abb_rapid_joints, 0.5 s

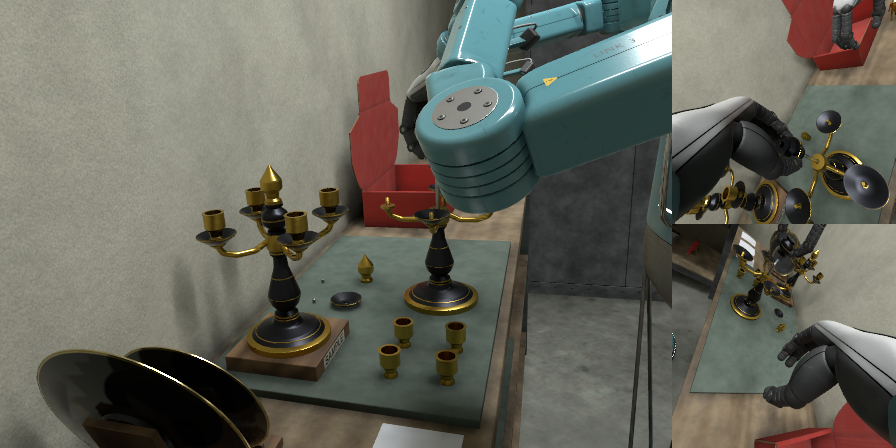R joints 118 79 -120 114 110 -48 -34, 430 -304 194, 0 0 -100, 51 86 0, 44, tips 15 18 124, 21 76 125, 4 77 125. L joints 74 16 -60 119 46 -99 52, 435 -12 254, 0 0 -100, -86 51 0, 25, tips 16 -26 124, 22 -67 125, 4 -65 125. Torso joints 318. Camera 288 810 408, 34 -89 -30, -94 -33 -8
T_ROB_R: MoveAbsJ [118.3,78.6,-119.7,113.9,110.1,-47.9,-33.9], vmax, fine, tool0;
T_ROB_R: g_MoveTo 43.7;
T_ROB_R: Set_thumb [14.9,17.7,123.9];
T_ROB_R: Set_index [21.2,76.2,125.2];
T_ROB_R: Set_middle [3.9,76.5,125.3];
T_ROB_L: MoveAbsJ [73.8,16.0,-60.3,118.6,46.5,-99.5,51.6], vmax, fine, tool0;
T_ROB_L: g_MoveTo 25.0;
T_ROB_L: Set_thumb [15.8,-26.1,124.2];
T_ROB_L: Set_index [21.6,-67.3,125.4];
T_ROB_L: Set_middle [4.2,-64.8,124.7];
Set_torso [318.0];

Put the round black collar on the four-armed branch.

T_ROB_R: g_MoveTo 44.0;
T_ROB_R: Set_thumb [15.0,17.6,123.9];
T_ROB_R: Set_index [21.2,76.0,125.2];
T_ROB_R: Set_middle [3.9,76.6,125.2];
T_ROB_L: MoveAbsJ [72.6,16.5,-61.1,118.8,45.3,-98.4,51.4], vmax, fine, tool0;
T_ROB_L: g_MoveTo 10.0;
T_ROB_L: Set_thumb [18.1,-45.1,119.1];
T_ROB_L: Set_index [20.6,-53.3,121.4];
T_ROB_L: Set_middle [4.7,-60.2,123.5];
